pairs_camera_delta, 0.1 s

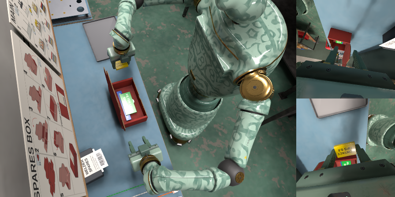R -126 -162 1021, -13 38 92, 90 -34 27, 60. L -41 170 851, -34 -39 86, -92 30 -23, 46. Base. Camera 993, 11 -38 -92

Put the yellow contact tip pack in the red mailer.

R: position x=+18 y=+49 z=-19 rotation rx=-0.9 ry=+0.6 rz=+1.8 grip=-2 | L: position x=+0 y=+0 z=+0 | base forward=+0 left=+0 turn_left=+0.0
